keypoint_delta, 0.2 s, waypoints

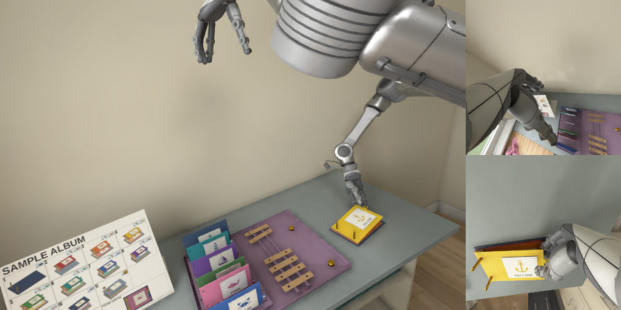R 414 638 779, -4 43 -90, 28 87 40, 24, tips 15 31 134, 25 71 136, 7 71 135, -11 72 131. L -13 -16 620, 0 100 0, 87 0 -49, 104, tips 9 10 133, 25 -112 135, 6 -113 135, -11 -113 131. Base. Camera 690, -7 38 92, 98 18 0

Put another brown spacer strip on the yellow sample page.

R517496497503509500505514509t500500500m500500500r500500500 L500500500501500500501499500 B500500500
